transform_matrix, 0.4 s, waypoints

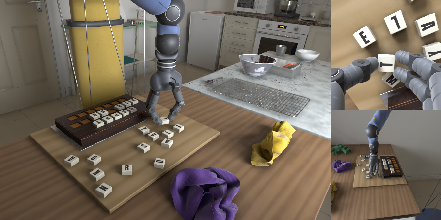R 735 -144 50, 1 0 -100, -30 -95 -1, 24, tips 0 -23 177, 15 23 178, -15 24 178. Base. Camera 1334 -626 475, -69 56 -46, 61 79 4
matrix: 0.953 -0.304 0.013 0.735 -0.304 -0.953 0.005 -0.144 0.011 -0.009 -1.000 0.050; gripper: 0.024; thumb: 0.000 -0.023 0.177; index: 0.015 0.023 0.178; middle: -0.015 0.024 0.178
base: 0.000 0.000 0.000

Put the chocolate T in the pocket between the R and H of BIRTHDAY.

matrix: 0.616 -0.787 0.014 0.653 -0.787 -0.616 0.000 -0.219 0.009 -0.011 -1.000 0.091; gripper: 0.009; thumb: 0.000 -0.018 0.175; index: 0.015 0.019 0.177; middle: -0.015 0.020 0.177
